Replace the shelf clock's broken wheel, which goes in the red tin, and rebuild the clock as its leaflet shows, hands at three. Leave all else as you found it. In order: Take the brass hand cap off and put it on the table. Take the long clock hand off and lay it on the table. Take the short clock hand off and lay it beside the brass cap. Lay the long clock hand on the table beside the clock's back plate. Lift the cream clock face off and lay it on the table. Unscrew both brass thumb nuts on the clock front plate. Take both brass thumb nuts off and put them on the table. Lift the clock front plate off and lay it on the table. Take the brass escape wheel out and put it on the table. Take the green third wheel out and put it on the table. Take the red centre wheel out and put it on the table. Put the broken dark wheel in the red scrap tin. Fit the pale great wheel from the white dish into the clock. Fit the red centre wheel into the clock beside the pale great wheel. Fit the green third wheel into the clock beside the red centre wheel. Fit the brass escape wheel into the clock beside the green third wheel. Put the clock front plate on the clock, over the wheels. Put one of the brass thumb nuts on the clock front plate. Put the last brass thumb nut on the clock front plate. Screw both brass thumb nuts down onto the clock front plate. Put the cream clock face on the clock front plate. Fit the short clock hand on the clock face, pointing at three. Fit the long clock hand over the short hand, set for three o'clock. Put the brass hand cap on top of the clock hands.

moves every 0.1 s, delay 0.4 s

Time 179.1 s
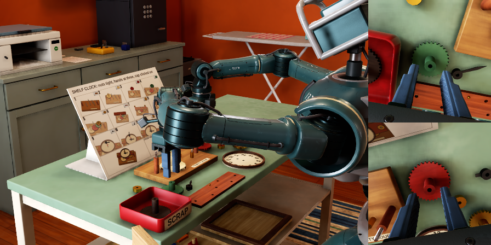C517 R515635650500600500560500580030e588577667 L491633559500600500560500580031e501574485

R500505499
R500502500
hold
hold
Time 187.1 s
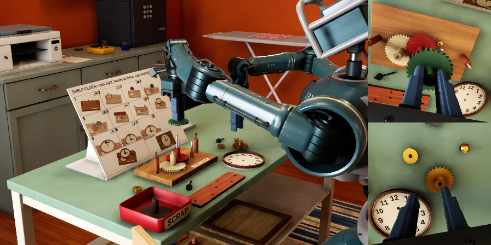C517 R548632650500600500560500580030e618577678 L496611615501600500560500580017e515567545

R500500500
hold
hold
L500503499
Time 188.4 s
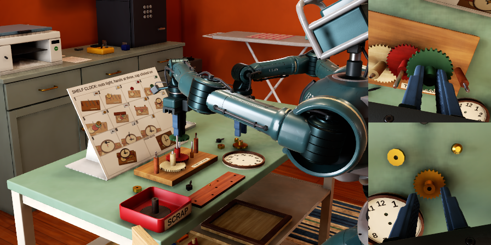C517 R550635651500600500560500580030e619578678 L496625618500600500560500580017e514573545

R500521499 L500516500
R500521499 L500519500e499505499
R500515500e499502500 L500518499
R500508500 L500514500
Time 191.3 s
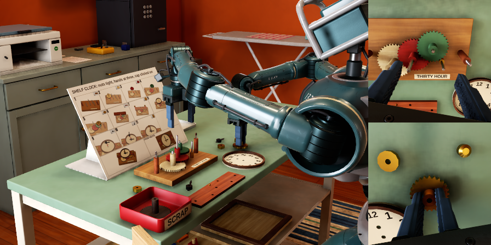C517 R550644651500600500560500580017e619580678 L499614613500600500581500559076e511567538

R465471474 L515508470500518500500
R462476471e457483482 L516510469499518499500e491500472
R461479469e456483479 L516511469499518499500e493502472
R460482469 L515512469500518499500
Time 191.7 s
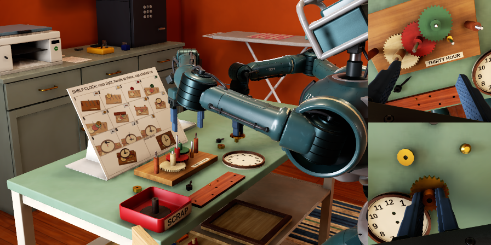C517 R542628645500600500560500580017e610575676 L505616601499600501595500532076e505567525

R459486469 L515514470500518499500
R459491469 L515515471499518500500
R459495469 L514515473499518500500
R468505475 L513516475500518499500
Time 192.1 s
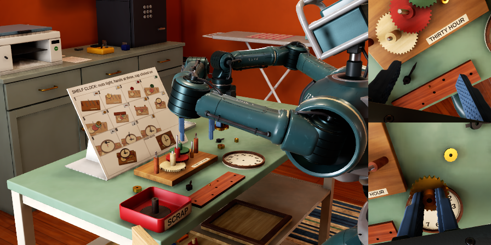C517 R525619632501600500560500580017e590568667 L512621587500600501600500504076e501569512

R482517486 L512518477500518499500
R494518496 L510518480500518500500
R499509500 L508518484500518500500e499508487
L506518488499517500500e499506491
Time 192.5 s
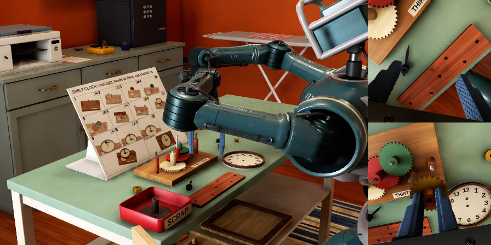C517 R509616620501600499560500580017e574568653 L518627576500600500598500480076e499573502

L504518492500517500500
L502514496500513500500
hold
L501501500500501500500
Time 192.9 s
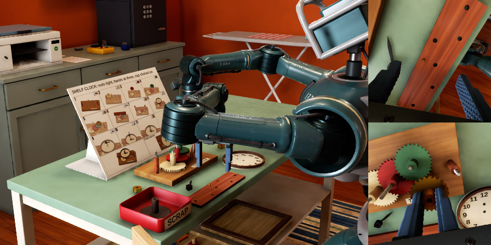C517 R506622617500600500560500580017e572570652 L522636567500600500587500451076e499577496

hold
hold
R500503500
R500506500
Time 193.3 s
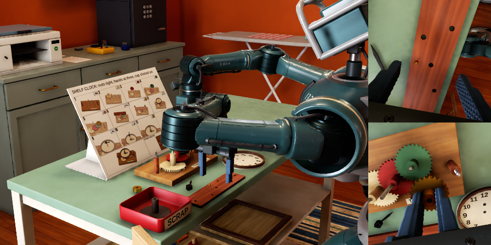C517 R506622618500600500560500580017e572570652 L523640566500600500580500441076e499579495

R501507500
R501506500
R500505500
R500504500
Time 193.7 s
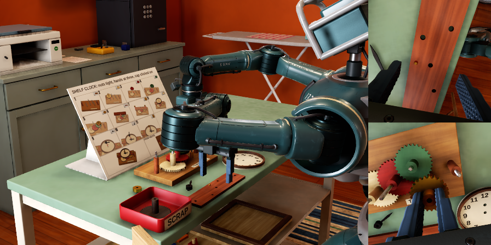C517 R506623618500600500560500580017e572571653 L523640566500600500581500441076e499579495

R500503500
hold
hold
hold
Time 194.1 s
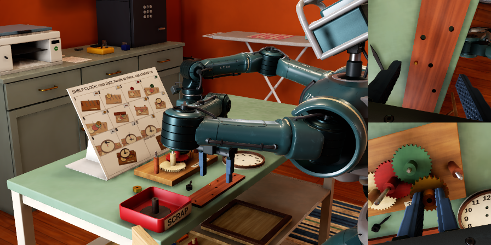C517 R506626618500600500560500580017e572572653 L523640566500600500581500441076e499579495

R500509500 L500510500
R500518500e500504501 L500520500
R500520500 L500521500
R500514499 L500515500
R501508500 L501508500
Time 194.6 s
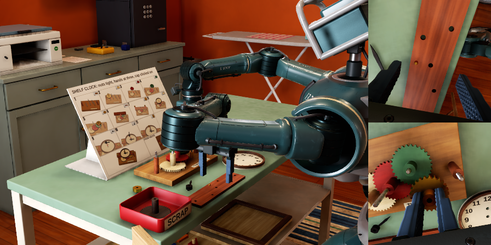C517 R506626618500600500560500580017e572573653 L522640566500600500581500441076e499580495

hold
L500500500
hold
R500501500500500500514 L500500500500500500460
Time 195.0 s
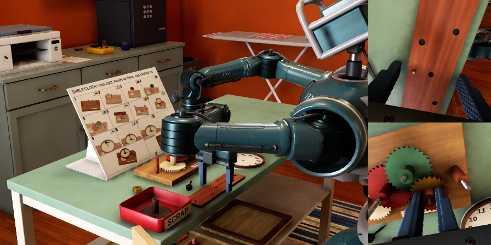C517 R506634618500600500560500580017e572575653 L523648566500600500581500441076e498583496

L500500500500500500460
L500500500500500500460
L500500500500500500460
L500500500500500500490
L500500500500500500490
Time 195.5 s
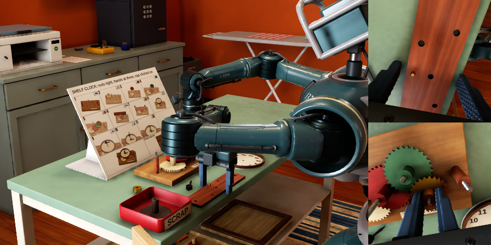C517 R506634618500600500560500580028e572575653 L523648566500600500581500441063e498583496

R500498500 L500500500500500500490
R500488500
R500476500500500500508
R500469501
R502469504 L500498500
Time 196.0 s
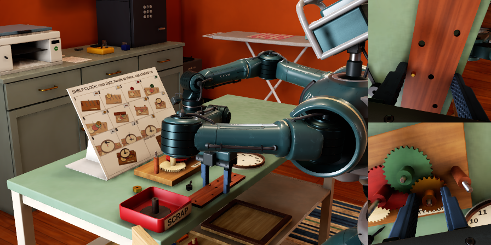C517 R506634618500600500560500580031e572575653 L523648566500600500581500441060e498583496

R513478517501499500500 L499487500
R525489532501498500500 L498474503
R531501539 L494465511
R531510540499499499500 L488461518e502480513
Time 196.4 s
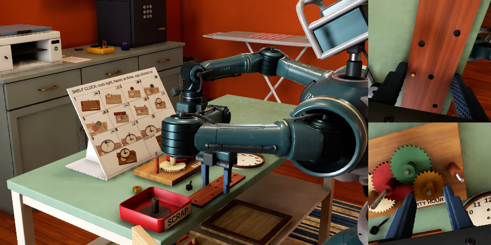C517 R507622618500600500560501580039e573570653 L523648566500600500581500441060e498583496

R530517539500499499500 L482463525e503480520
R530521537 L479467531e503485525
R527527533500499500500 L476472535e504487530
R523530528 L475476537
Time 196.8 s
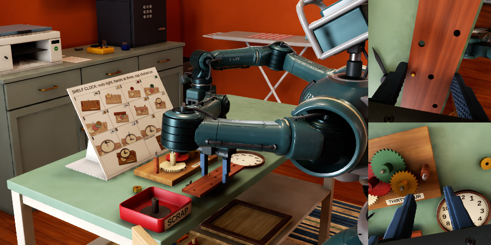C517 R519621634500600500558500582039e587570665 L520634571500600500581500441060e499577498

R515528519500499499500 L473479538
R507523510500499499500 L473483539
R503513503 L473487539
R501504501 L474492537
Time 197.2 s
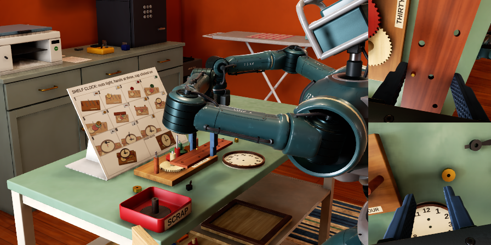C517 R530631647499600500557500582039e602576674 L511622583501600500580499441060e501571511

L480502528
L487510518
L493508509
L497503503500500501500
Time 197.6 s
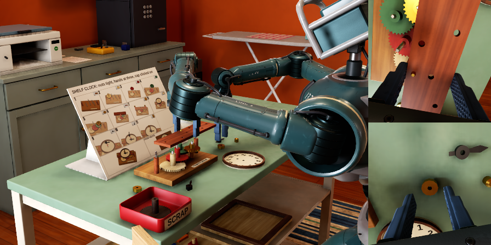C517 R533639651500600500556500583039e604579675 L498615602501600500580499441060e506570528

hold
L500500499
hold
L500500500
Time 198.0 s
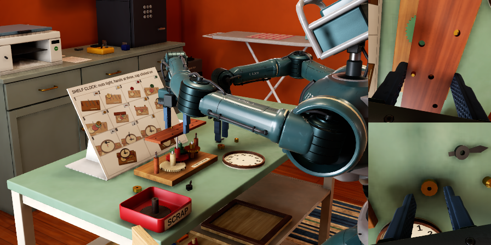C517 R533639651501600500556500583039e604579675 L494617607501600500581500441060e508571534

L500503500
L500506500500499500500e500499499
L500507500
L500505500
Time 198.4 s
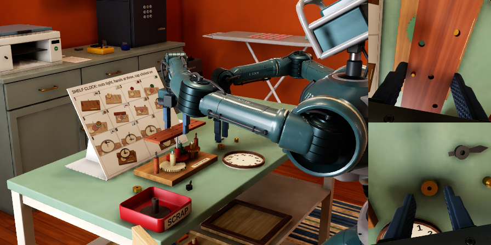C517 R533639651500600500556500583039e604579675 L494617607500600500580500441060e507571534

L500505500
L500505500
L500504500
hold
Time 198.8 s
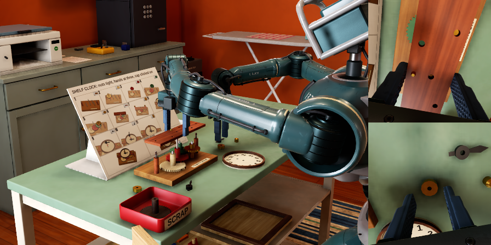C517 R533639651500600500556500583039e603579675 L494620607500600500581500441060e507572533

hold
hold
L500505500
L501511500
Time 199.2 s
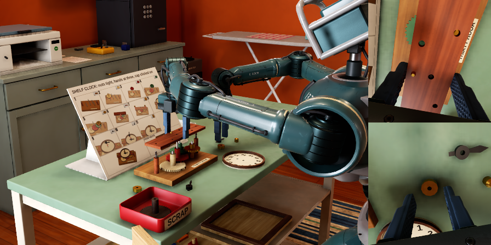C517 R533639651500600500556500583039e603579675 L494622607500600500581500441060e507573533

L500513500
L500510500
L500506500
hold
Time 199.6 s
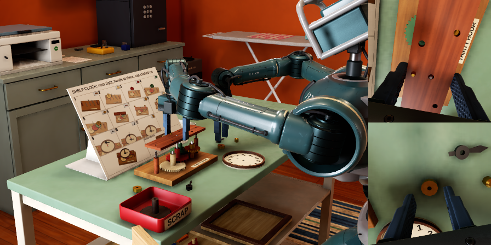C517 R533639651500600500556500583039e603579675 L495624607500600500581500441060e507574533

hold
hold
R500511499 L500507499
R500520499 L500513499
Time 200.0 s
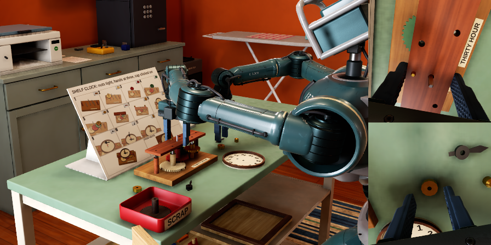C517 R533639651500600500556500583039e604579675 L494627607500600500581500441060e506576533

R500521500e499505500 L500510500
R500515500
R500508500
hold
hold
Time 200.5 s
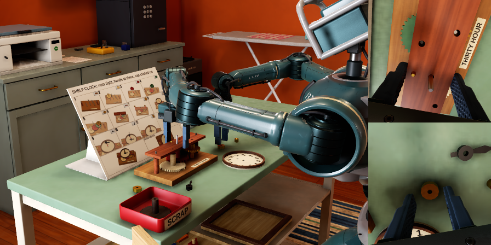C517 R533646651501600500556500583039e603581675 L494631607500600500581500441060e506578533

hold
R500500500500500500461 L501501500500500500517
hold
hold
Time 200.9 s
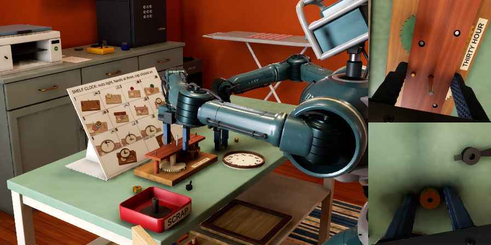C517 R533648651501600500556500583039e603582675 L494631607500600500581500441060e506578533

hold
hold
hold
R500493500500499500500 L500493500
R499483500500498500500 L500482500
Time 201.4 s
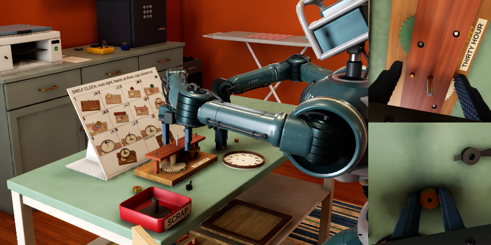C517 R533648651501600500556500583023e603582675 L495631607500600500581500441077e506578533

R496472496500494501500 L500472500e503484501
R490465491500489500500 L499468500e504482502
R484464484500486500500 L499471499500496500500e504485501
R478467479500486500500 L498480497500489500500e502490499
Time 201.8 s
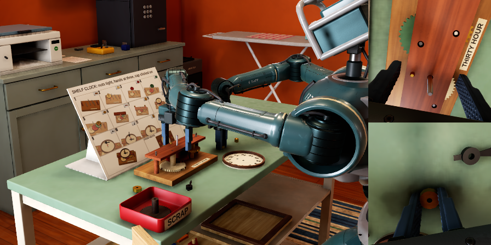C517 R533644651500600500555500584023e603580674 L495627607500600500581500441077e506576533

R474471476500486500500 L495488493500484500500e499493495
R472475473500485500500 L492493488500483500500e496496490
R472481472500485500500 L489496484500482500463e495495484
R473488474500485500500 L487497480500482500500e493497482
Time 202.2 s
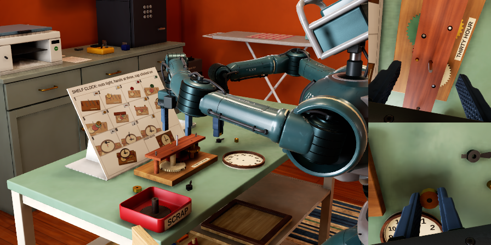C517 R526629645500600500538500593023e596574671 L494615607500600500585500448077e508570533

R478497479500485500500 L486499477500482500500e492500479
R485506486500486501500 L484502475500482500500e492501477
R492508493500490501500 L482504473500482500500e492501475
L481506471500482499500e493501474
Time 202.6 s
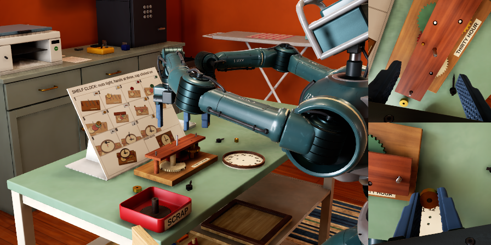C517 R514620633501600500516500599023e583570662 L490613600500600500596500473063e505568527

R500501500500499500500 L481509470500482499500e494503473
L481510471500482500500e494506475
L481512471499482500500e495507477
L482514472499483500500e496508479
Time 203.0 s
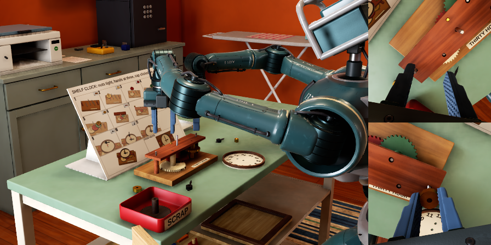C517 R510622629500600500501500600023e578571658 L482615588500600500600500500040e502568516

L483516474500482500500e497507479
L485518477500482500500
L488520480500482500500
L490522484500482500500
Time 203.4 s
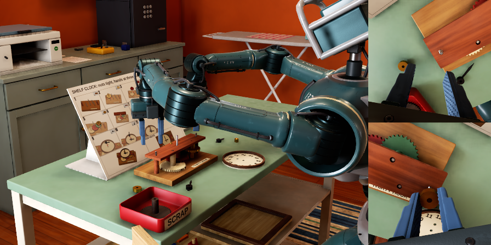C517 R510622629500600500501500600023e578571659 L474620575500600500596500528040e500571505

L492522488500483500500
L495522493500485500500
L498516497500478500500
L499507499500463500500e500499500
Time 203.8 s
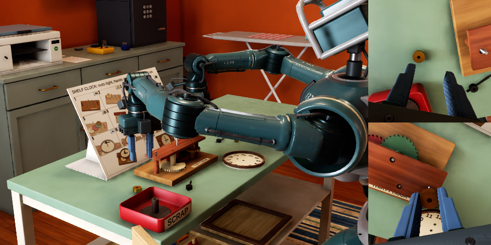C517 R510622629500600500501500600023e578571659 L468629566500600500585500553040e499575498

L500501499499452500500e501495500
L500499500500449501500
L500500500500449500500
L500500500500449500500e501496500
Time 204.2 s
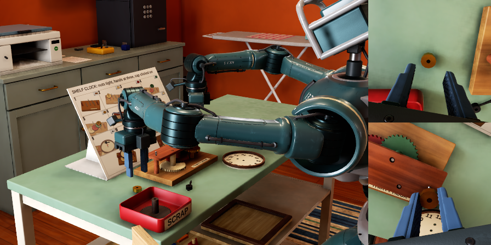C517 R510622629500600500501500600023e578571659 L467636564500600500558499581040e499578496

L501500500500449500500
L500499500500449500500
L500503500500461500500
L500511500500481500500
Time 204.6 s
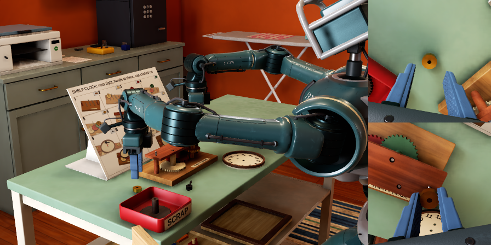C517 R510622629500600500501500600023e578571659 L466635564500600500494500600040e499576496

L500513500
hold
hold
hold
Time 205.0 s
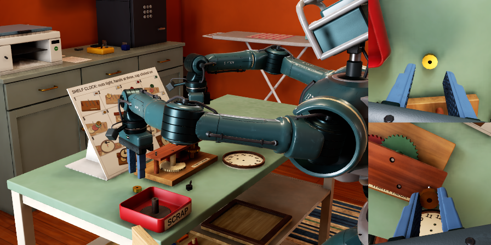C517 R510622629500600500501500600023e578571659 L467636564500600500436500576040e499577497

R501503500 L500510500e500501500
R501507500 L500520500e499506502
R500508501 L500521500e499508502
R500507501 L500515500
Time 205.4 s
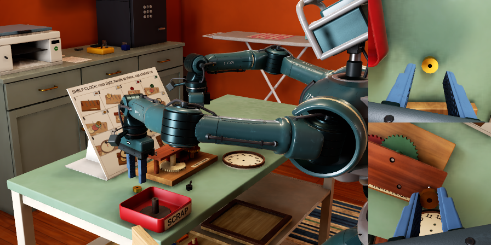C517 R510622629500600500501500600023e578571659 L467639564500600500434500575040e499578497

R500507500 L500508500
R500507500
R500504500
hold
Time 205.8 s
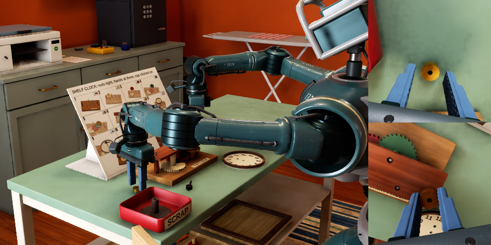C517 R510625629500600500501500600023e578573659 L467647564500600500434500576040e498580497

hold
L500500501500500500461
hold
L500500500
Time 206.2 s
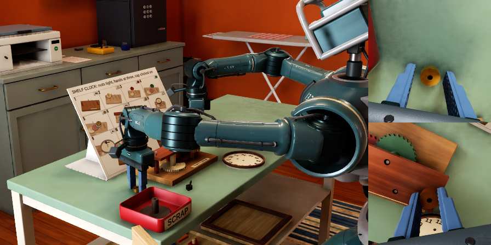C517 R510627629500600500501500600023e578574659 L467648564500600500435500576040e498581497

hold
hold
hold
L500492501500499500500
L500479501500496500500
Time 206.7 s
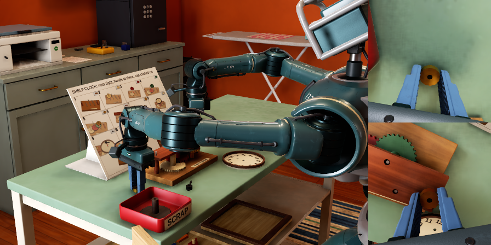C517 R510627629500600500501500600023e578574659 L467648564500600500435500576024e498581497

L503466506500492500500
L508459514500486500500
L513459524500482500500e504477517
L517462531500481500500
